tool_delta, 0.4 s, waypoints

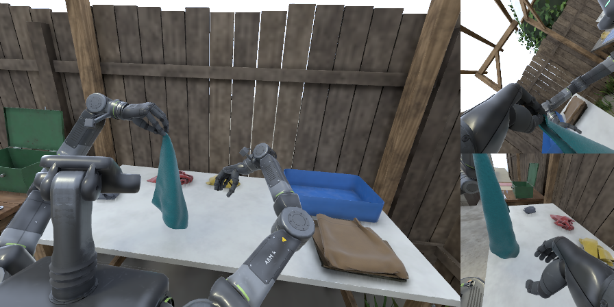R -13 437 745, -37 86 -36, -70 -1 71, 52, tips 15 13 124, 21 80 125, 4 80 125, -12 81 122, -28 83 109. L -219 186 686, 72 69 10, -67 64 37, 0, tips 13 -39 124, 23 -49 125, 4 -50 126, -12 -47 121, -27 -49 110. Base. Camera 641, 1 35 94, 100 -4 0

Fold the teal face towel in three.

R520511499499514503501t500500500i500500500m500499500r500500500l500501500 L519484508503509521501t505473487i496518491m501510496r500500500l500499500 B500500500
